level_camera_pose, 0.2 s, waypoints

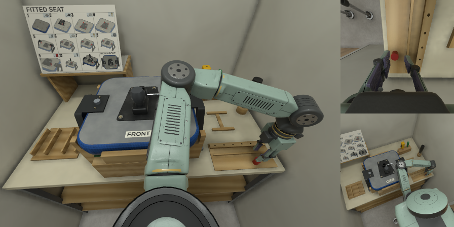R 368 525 270, -1 100 0, -6 0 100, 37. Base. Head -4 47. Camera 1328, 0 73 68, 100 0 0
R592631318499600500494500600037 B500500500 E500500

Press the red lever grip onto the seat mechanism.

R595635316500600500494500600037
